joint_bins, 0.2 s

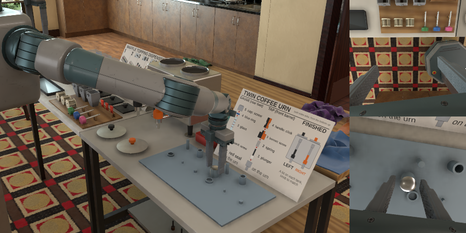R joints 67 65 -90 87 -99 69 -149, 564 -521 46, 0 0 -100, -14 -99 0, 53. L joints 124 80 -98 119 -72 110 -139, 420 471 432, 0 0 -100, 0 -100 0, 128. Torso joints 758. Base. Camera -402 -1267 790, 65 64 -41, 71 -71 1

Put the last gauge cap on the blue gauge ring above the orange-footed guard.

125 126 128 126 127 125 128 105 128 128 128 128 128 128 128 255 128 128 128 128
